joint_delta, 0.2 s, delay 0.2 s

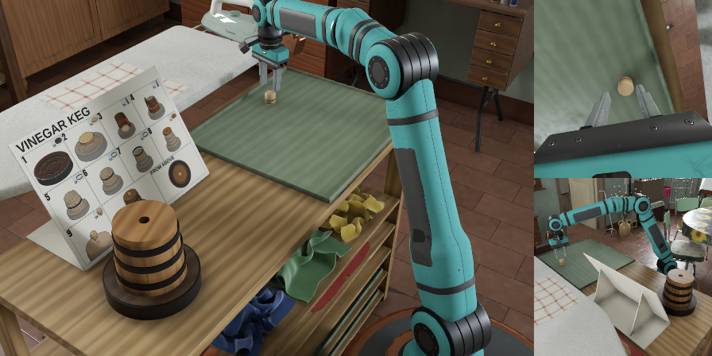R joints 22 23 79 0 78 77, 823 -315 71, 0 1 -100, 99 -17 0, 46. Camera -172 965 938, 49 -63 -60, -79 -62 0

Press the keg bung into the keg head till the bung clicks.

R503504495498498498500
